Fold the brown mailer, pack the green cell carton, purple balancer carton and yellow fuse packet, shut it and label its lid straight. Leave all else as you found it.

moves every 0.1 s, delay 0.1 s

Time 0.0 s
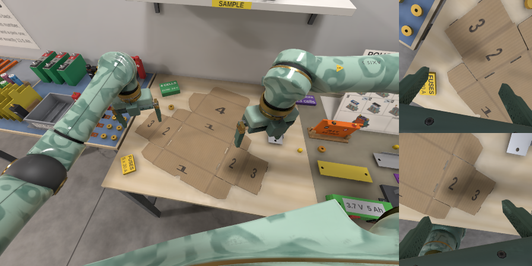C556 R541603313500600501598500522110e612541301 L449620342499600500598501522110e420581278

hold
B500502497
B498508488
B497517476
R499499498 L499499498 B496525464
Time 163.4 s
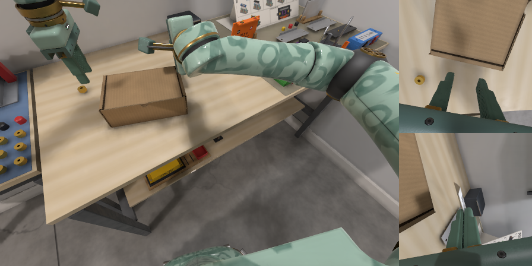C556 R477561362468537587487407535000e564551316 L426570342500600500523500403036e398516275

R464503463500507500500
R464504464500507499500
R466503466501506499500
R479501478501504500500e469507490
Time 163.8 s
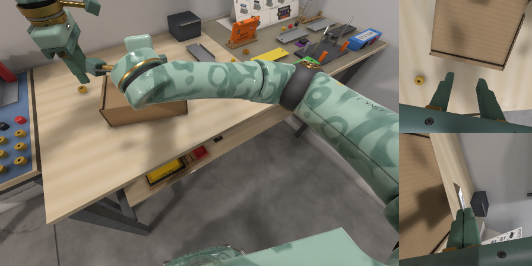C556 R461562346477538590491407537000e541559312 L426570342500600500523499403036e399516275

R494500492
hold
hold
hold
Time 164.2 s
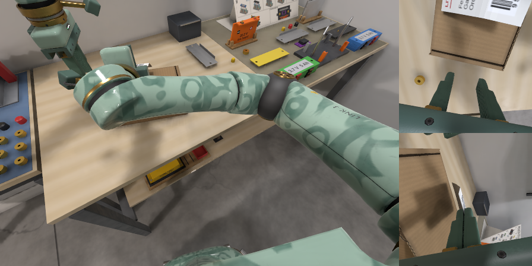C556 R458563343479537590492407536000e538559311 L426570342500600500523500403036e398516275

hold
L500498499
hold
hold
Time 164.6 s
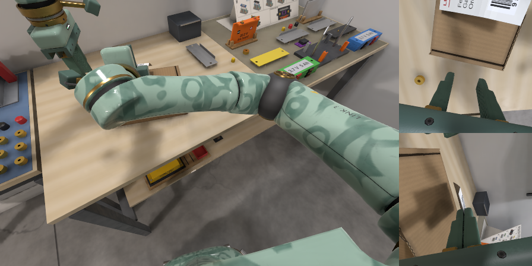C556 R458563343479537590492407536000e538559311 L426570342500600500523500403036e398516275

hold
R501507500
R501515499
R502517497
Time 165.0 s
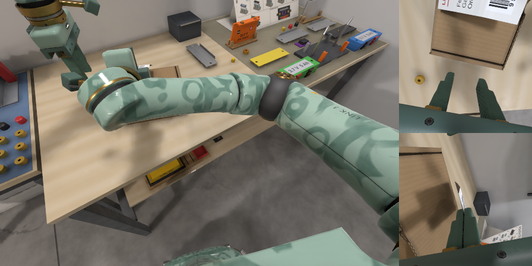C556 R458566343479537590492407536000e539560311 L426570342500600500523500403036e398516275

R502517493 L503500500
R502516491 L518505506
R502516491 L533510513
R503515494 L540512516
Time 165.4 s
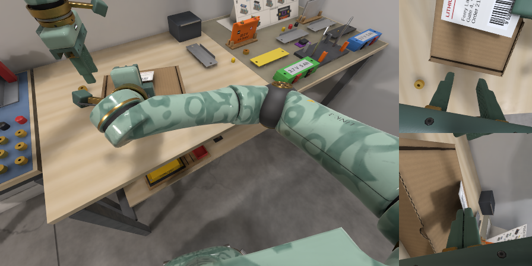C556 R459574340479537590492407536000e540565309 L433572345500600500523500403036e404518279

R502515495e502505499 L541512516
R501514495 L540512515
R501511497 L538512514
R500507498 L531512511
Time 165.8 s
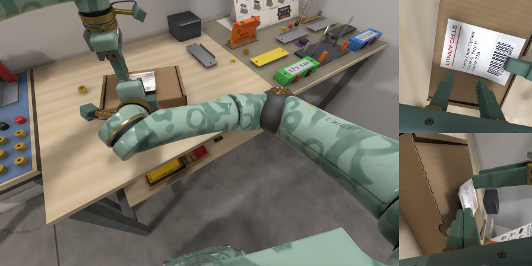C556 R460580338479537590492407536000e540567308 L450578351500600499523499403036e419522287

L523512506
L513513503e511505503
L505514501
L501508500
